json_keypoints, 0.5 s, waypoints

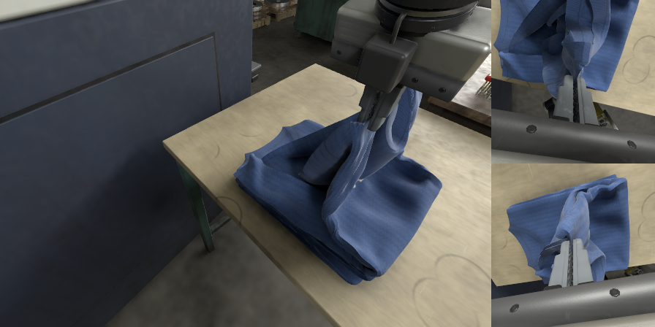R 458 -270 1084, 4 1 -100, -74 -67 -3, 3. L 345 -152 1083, 18 -16 -97, -72 -70 -1, 3. Base. Head 0 49. Camera 118 0 1256, 66 0 -75, 0 -100 0
{"right": {"points": [453.7, -271.2, 1203.4, 466.9, -262.4, 1083.9, 449.8, -277.9, 1083.1]}, "left": {"points": [323.9, -132.7, 1199.7, 336.7, -160.5, 1083.1, 353.5, -144.3, 1083.4]}, "base": [0.0, 0.0, 0.000], "head": [0.000, 0.850]}

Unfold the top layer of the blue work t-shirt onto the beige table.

{"right": {"points": [455.9, -269.0, 1201.4, 468.1, -261.0, 1081.8, 452.8, -275.0, 1081.1]}, "left": {"points": [332.5, -126.7, 1190.3, 345.9, -154.1, 1073.7, 361.7, -138.7, 1074.0]}}
